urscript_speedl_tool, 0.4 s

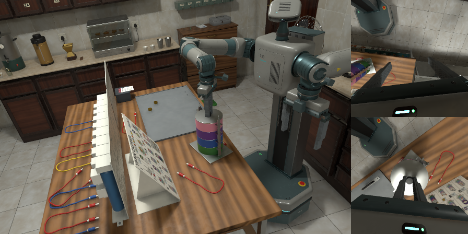R 90 685 1089, 0 100 0, -46 0 -89, 22. L 389 609 755, 0 100 0, 50 0 -87, 128. Base. Camera 915, -6 53 84, 99 11 0

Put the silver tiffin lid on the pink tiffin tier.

speedl(in_tool([0.000, -0.002, -0.006, 0.00, 0.00, 0.00]), a=5) # right
rq_move(190) # right
speedl(in_tool([0.000, 0.000, 0.000, 0.00, 0.00, 0.00]), a=5) # left
rq_move(0) # left
set_base([0.000, 0.000, 0.000])
